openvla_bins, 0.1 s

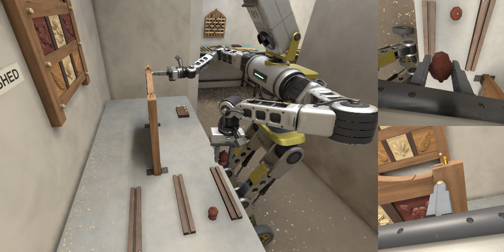R -192 -303 1120, -98 9 -19, -21 -51 83, 0. L 125 119 714, -3 85 53, -100 -1 -5, 37. Base. Camera 695, 3 -85 -53

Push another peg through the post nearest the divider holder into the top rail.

135 127 129 128 128 128 74 128 128 128 128 128 128 64 128 128 128
